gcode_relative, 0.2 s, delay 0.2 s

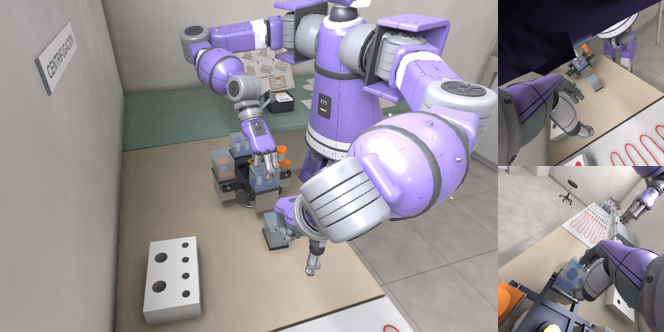R 310 60 171, -1 1 -100, 22 98 1, 43, tips 15 17 124, 23 75 125, 6 75 124, -10 43 55. L 466 369 252, 0 0 -100, 34 94 1, 61, tips 15 -9 124, 24 -84 125, 6 -84 126, -10 -40 66. Base. Camera 733 610 657, -46 -68 -56, -83 56 0

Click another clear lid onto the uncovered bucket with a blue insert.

T1 G91 G1 X-0.1 Y0.2 Z14.9 A0.0 B0.0 C0.0 S27.9
T2 G91 G1 X0.0 Y0.0 Z0.0 A0.0 B0.0 C0.0 S61.0
